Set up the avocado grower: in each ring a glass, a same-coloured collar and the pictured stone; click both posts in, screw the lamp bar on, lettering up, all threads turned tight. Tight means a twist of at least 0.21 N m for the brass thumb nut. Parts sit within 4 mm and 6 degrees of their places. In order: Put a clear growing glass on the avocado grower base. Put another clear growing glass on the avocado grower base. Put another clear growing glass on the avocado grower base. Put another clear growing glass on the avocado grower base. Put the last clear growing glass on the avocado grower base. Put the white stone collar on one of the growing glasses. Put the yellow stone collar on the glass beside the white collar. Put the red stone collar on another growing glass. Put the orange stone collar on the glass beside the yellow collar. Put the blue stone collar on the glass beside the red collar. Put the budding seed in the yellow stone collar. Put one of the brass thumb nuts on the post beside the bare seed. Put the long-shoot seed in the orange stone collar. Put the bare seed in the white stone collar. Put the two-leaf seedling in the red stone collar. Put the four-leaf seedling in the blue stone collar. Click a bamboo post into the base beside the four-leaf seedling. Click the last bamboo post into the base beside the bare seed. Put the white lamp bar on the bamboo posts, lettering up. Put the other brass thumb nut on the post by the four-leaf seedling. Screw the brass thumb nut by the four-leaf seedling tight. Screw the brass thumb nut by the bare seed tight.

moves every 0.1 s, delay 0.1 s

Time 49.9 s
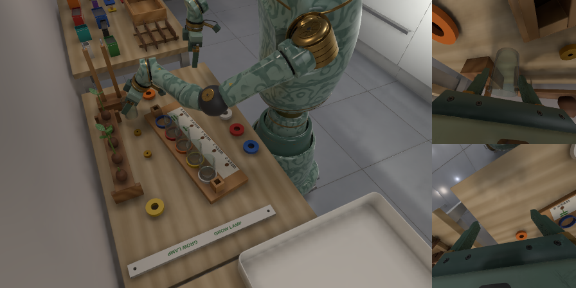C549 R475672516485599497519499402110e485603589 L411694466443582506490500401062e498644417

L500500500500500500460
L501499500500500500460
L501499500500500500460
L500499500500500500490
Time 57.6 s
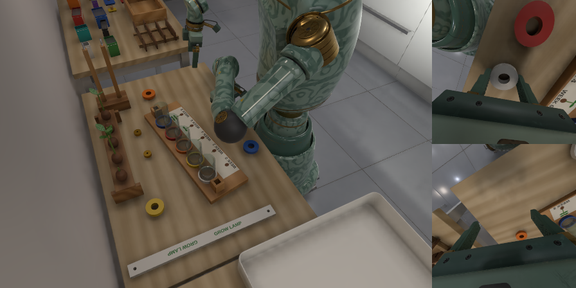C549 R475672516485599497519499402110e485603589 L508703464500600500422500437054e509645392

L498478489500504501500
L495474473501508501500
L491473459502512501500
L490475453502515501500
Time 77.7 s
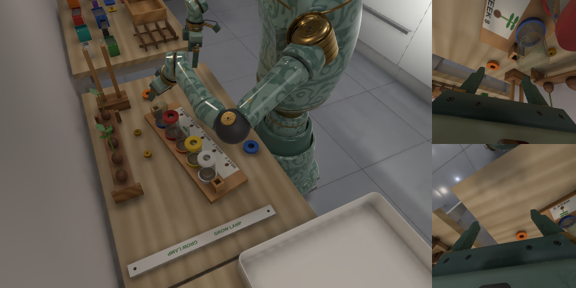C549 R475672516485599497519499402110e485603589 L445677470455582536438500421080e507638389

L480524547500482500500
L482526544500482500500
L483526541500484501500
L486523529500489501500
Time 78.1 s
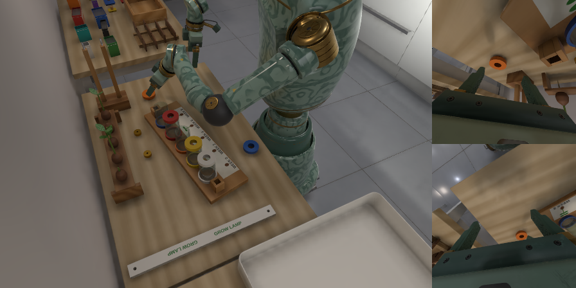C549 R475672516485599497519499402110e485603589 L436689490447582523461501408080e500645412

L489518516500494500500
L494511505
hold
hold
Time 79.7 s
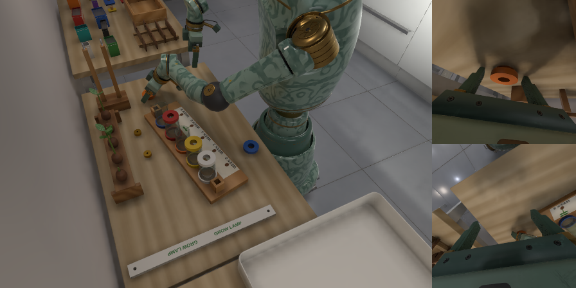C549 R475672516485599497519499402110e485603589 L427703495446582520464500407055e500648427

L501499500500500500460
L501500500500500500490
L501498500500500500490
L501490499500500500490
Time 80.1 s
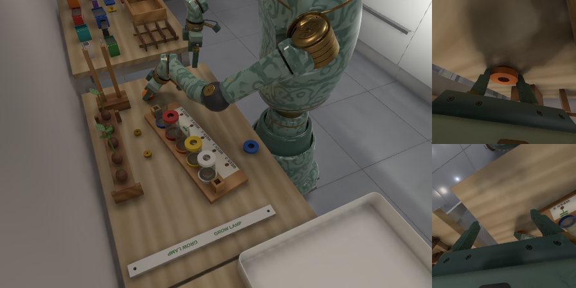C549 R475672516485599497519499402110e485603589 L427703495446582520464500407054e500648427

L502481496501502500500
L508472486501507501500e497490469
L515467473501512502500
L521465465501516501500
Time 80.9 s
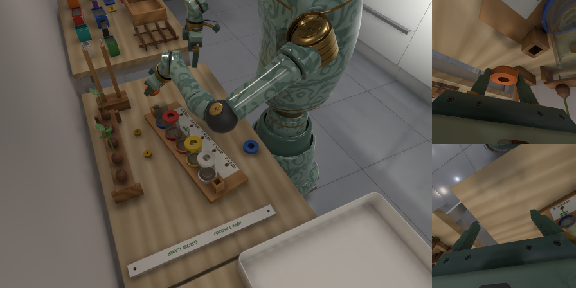C549 R475672516485599496519499402110e485603589 L441677471454578541433499426054e506639392

L526474456502519501500
L527479454502519501500
L528483453502519501500
L529490453502519501500
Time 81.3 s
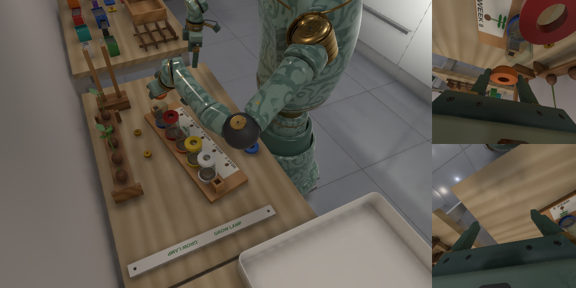C549 R475672516485599496519499402110e485603589 L451669454463577553417499444054e519631372

L528494452502519501500
L529498450502519501500
L529502450502518500500
L528505451503518500500
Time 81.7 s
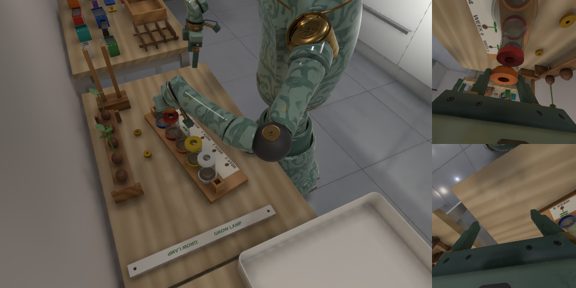C549 R475672516485599496519499402110e485603589 L462668434478575562405499467054e535627360

L526507456503516500500
L518510469502511500500
L510513483500506500500
L504510493500503500500
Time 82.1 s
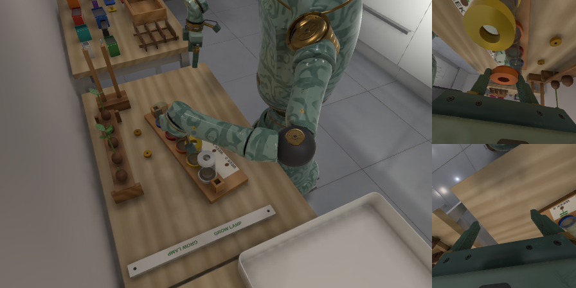C549 R475672516485599497519499402110e485603589 L470672421488573567401499484054e543626357

hold
L501501499
L501500500
hold
L500501501
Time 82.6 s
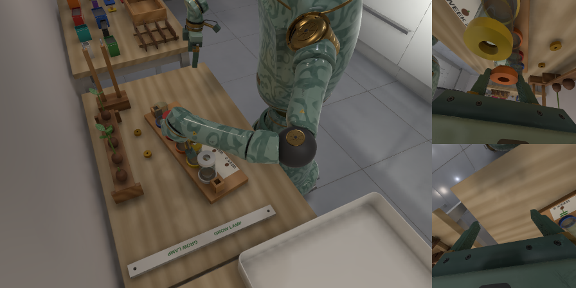C549 R475672516485599497519499402110e485603589 L471674420489573567401499485054e543626357

L501503501
L501505500
L501504499
L501503499
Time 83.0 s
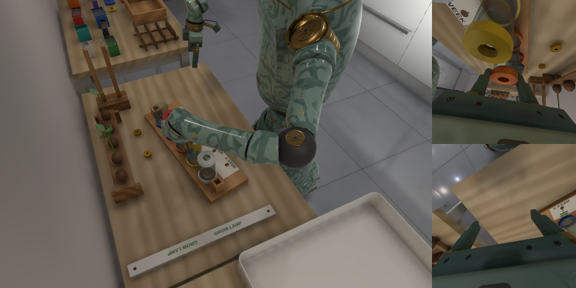C549 R475672516485599497519499402110e485603589 L471676420489573567401499485054e543627357

L501503499499500500500
L500503500496500499500
L500503501492500499500
L500503501490500499500
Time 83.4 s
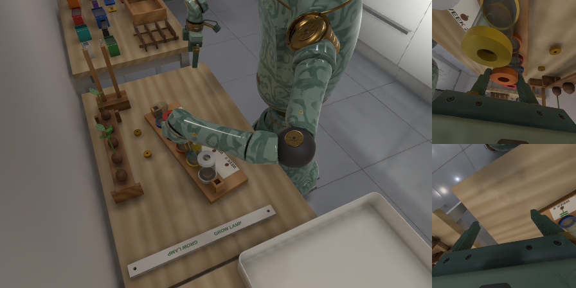C549 R475672516485599497519499402110e485603589 L471677420490577563401499485054e542626357

L500503501491500499500
L500502500494500499500
L501501500498500499512
hold
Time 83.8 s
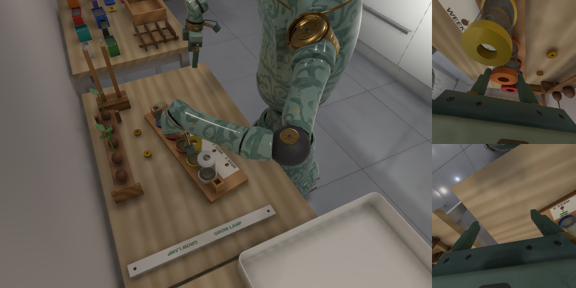C549 R475672516485599497519499402110e485603589 L471678420491582556401500485066e540626358

hold
hold
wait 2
L501492495
L504485490500501500514
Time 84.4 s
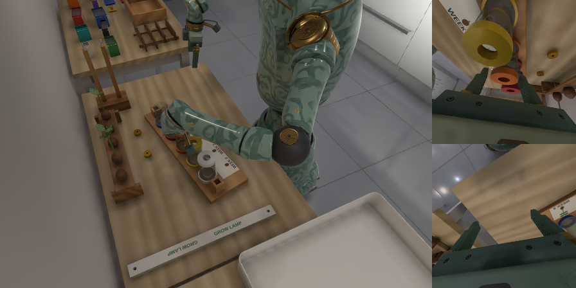C549 R475672516485599497519499402110e485603589 L471677419491582556401500485066e541626358

L517482488500505500500
L532484489500511500500
L544489493500515500500
L550496497500518500500
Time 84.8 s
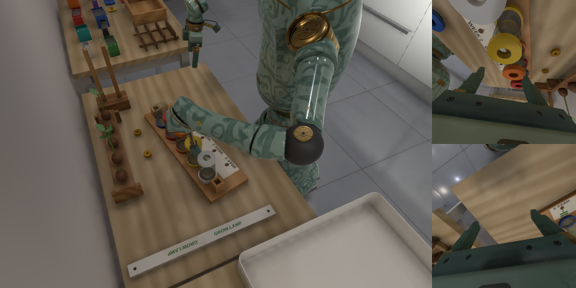C549 R475672516485599497519499402110e485603589 L485671415500582557400499501080e549620354

L552503500500519500500
L551507500500520500500
L549511500500520499500
L547515499500519499500
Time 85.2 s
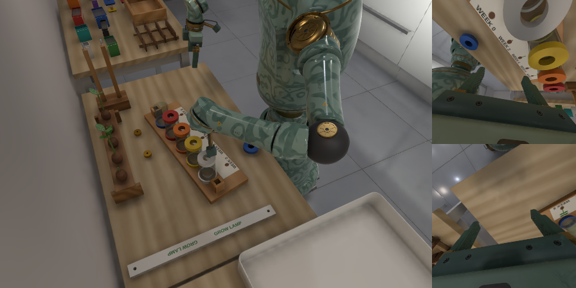C549 R475672516485599497519499402110e485603589 L503673415513583555403499525080e558616352

L545521499500519499500
L541525499500519500500
L537531499500519500500
L532533499500517499500
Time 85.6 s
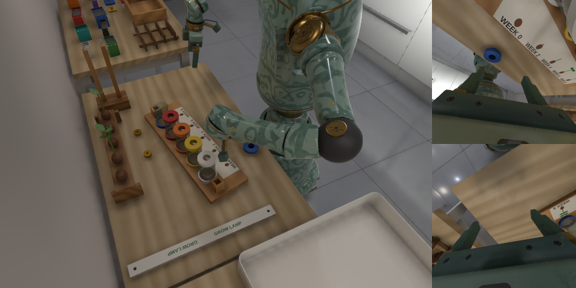C549 R475672516485599497519499402110e485603589 L520684414528583549414499550080e563615351

L522528502500511499500
L513520505500505500500
L506510504
hold
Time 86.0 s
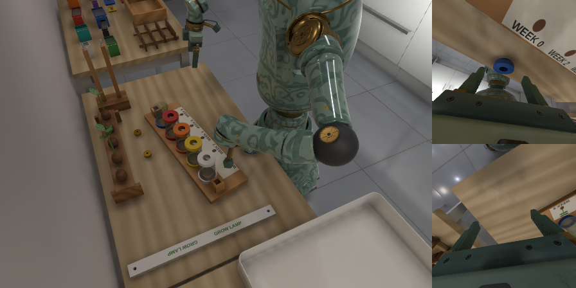C549 R475672516485599497519499402110e485603589 L527693416533582546419500559080e562619352

hold
L503506504
L506514508
L509519512e494509502
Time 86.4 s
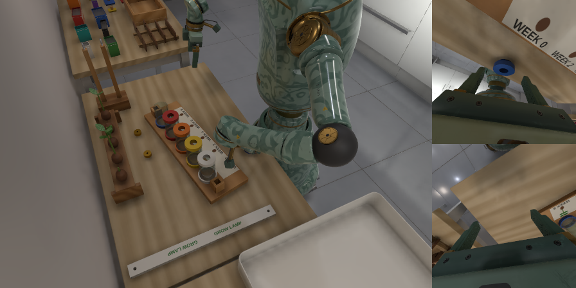C549 R475672516485599497519499402110e485603589 L528696417533582546419500559080e561620352

L509520512
L507515509
L505510505
hold
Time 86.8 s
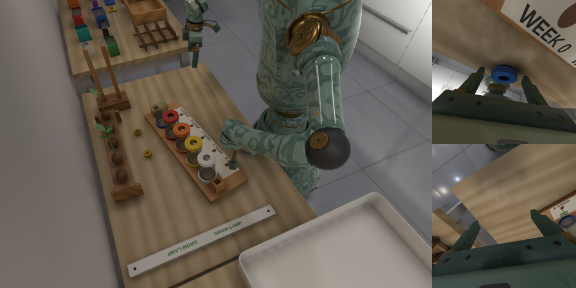C549 R475672516485599497519499402110e485603589 L531703421533582546419500559080e560623353

hold
hold
L500499500500500500460
L500500501500500500460
L500500500500500500460
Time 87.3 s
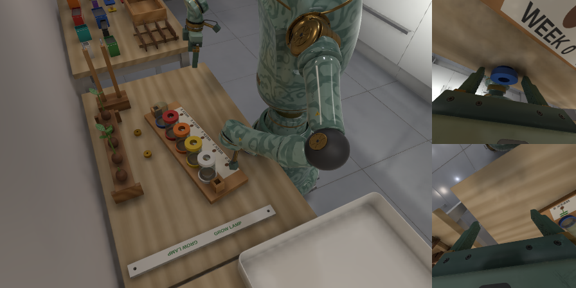C549 R475672516485599497519499402110e485603589 L530703421533582546419500559059e559624353

L500500500500500500490
L500495500500500500490
L499487501500499500490
L491477504499496500500
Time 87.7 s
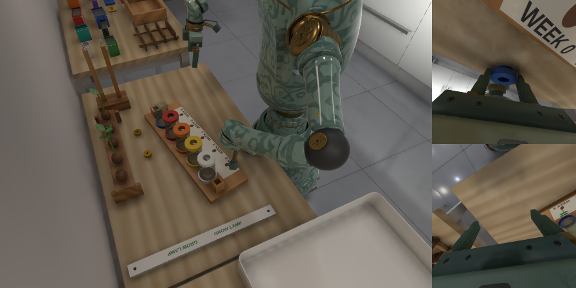C549 R475672516485599497519499402110e485603589 L530702421533582546419500559053e560622353

L478469509499491501500
L467466513499487501500
L460465516498484501500
L458466517498482501500
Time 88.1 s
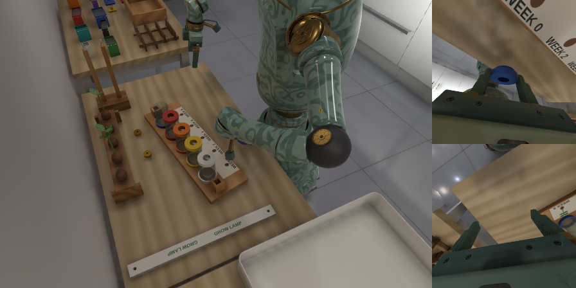C549 R475672516485599497519499402110e485603589 L520689425525584549412500547053e556621353

L457468517498482501500
L455470517499482501500
L453473518498481501500
L451477518498481501500
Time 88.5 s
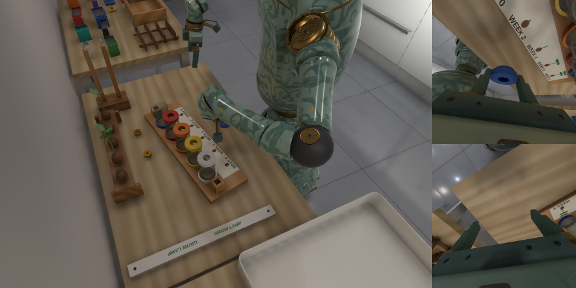C549 R475672516485599497519499402110e485603589 L499675433509586551402500519053e546623355

L450481518498481501500
L449486519498481500500e462502516
L448491519497481500500
L447496519497481501500
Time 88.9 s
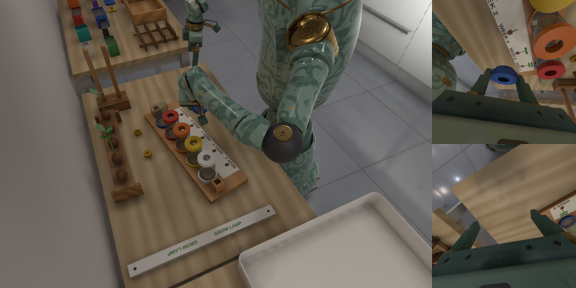C549 R475672516485599497519499402110e485603589 L477668441496587549400500492053e530625362

L447501518498482501500
L448504518498482500500
L450507517498483500500
L460510514498486500500
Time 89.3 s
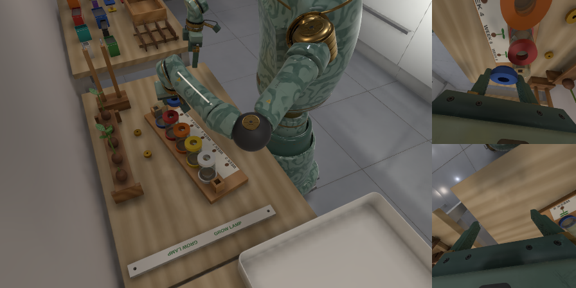C549 R475672516485599497519499402110e485603589 L458669448486588545405500470053e515627374

L476514508498491501500
L490513503499496501500
hold
hold
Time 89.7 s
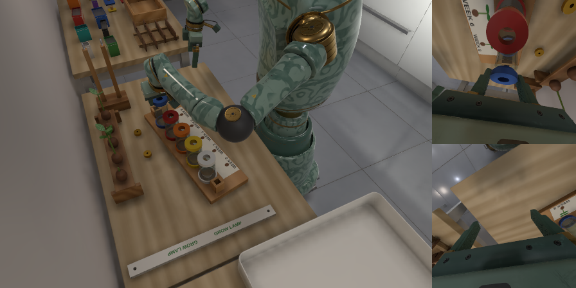C549 R475672516485599497519499402110e485603589 L449674451481589541409499459053e511629378

hold
hold
L500502500
L500503500
L500504500
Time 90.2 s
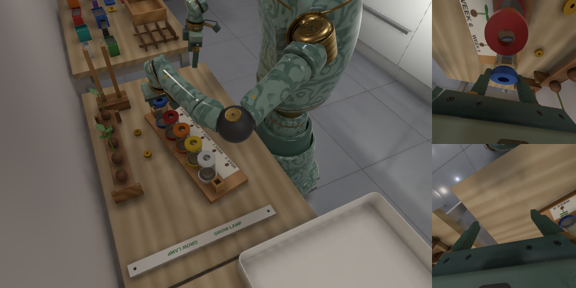C549 R475672516485599497519499402110e485603589 L449674451481589541409499459053e511629378

L500504500
L500504501
L500503501
L500503500504500502500
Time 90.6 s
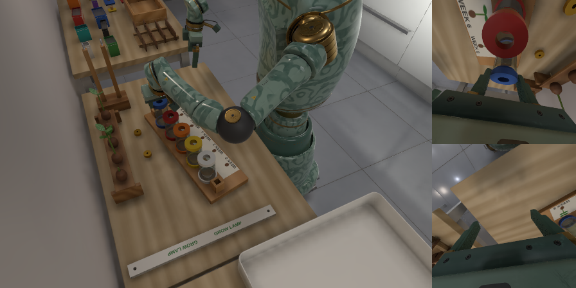C549 R475672516485599497519499402110e485603589 L449676451481589541409499459053e511630379

L501503500507500503500
L501502499509500504500
L501502499509500504500
hold
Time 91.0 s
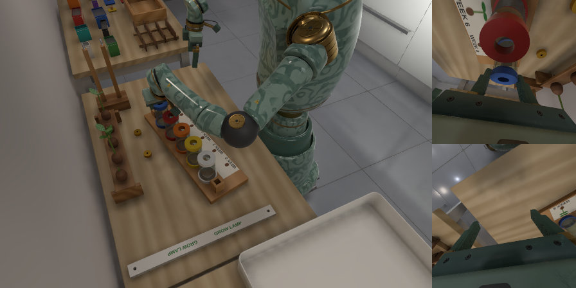C549 R475672516485599497519499402110e485603589 L449677451477584550409499459053e516634376

L500501500502500501513
L500500500
hold
hold
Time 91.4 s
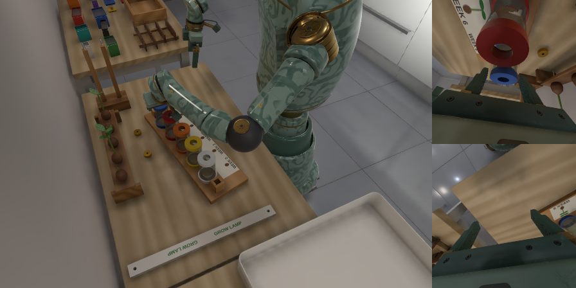C549 R475672516485599497519499402110e485603589 L449678451476582553409499459066e517635375

hold
hold
L503492495
L504485488500499500490
L501482474499495500500
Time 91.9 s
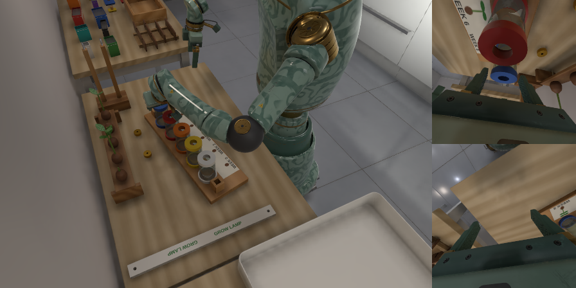C549 R475672516485599497519499402110e485603589 L449675448476582552409499459056e518633373

L497484460498490499500
L491490449497486498500
L486497445497483498500
L484501444497481497500
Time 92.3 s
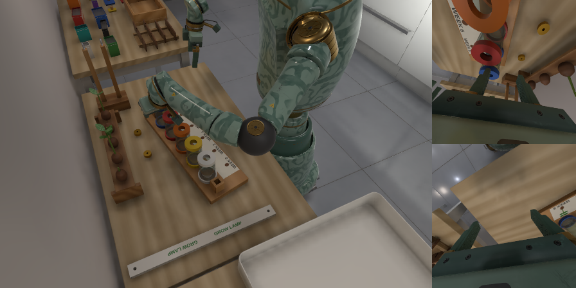C549 R475672516485599497519499402110e485603589 L446671429468584544418499443056e525628366

L485501444497481497500
L485501443496481497500
L485501444496482497500
L485501444497481497500
